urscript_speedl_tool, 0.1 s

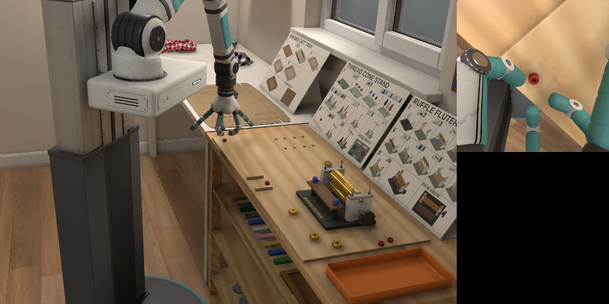R 6 751 1892, 0 100 0, 25 0 -97, 39, tips 0 -27 133, 112 -36 129, 16 22 133, -16 22 132, -113 -36 129. Base. Camera 792, 1 40 92, 100 -3 0

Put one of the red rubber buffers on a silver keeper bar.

speedl(in_tool([0.005, 0.002, 0.097, 0.00, 0.00, 0.00]), a=5)
rq_move(209)
set_thumb([0.000, 0.011, 0.000])
set_index([0.000, 0.000, 0.000])
set_middle([0.000, 0.000, 0.000])
set_ring([0.000, 0.000, 0.000])
set_little([0.000, 0.000, 0.000])
set_base([0.000, 0.000, 0.00])
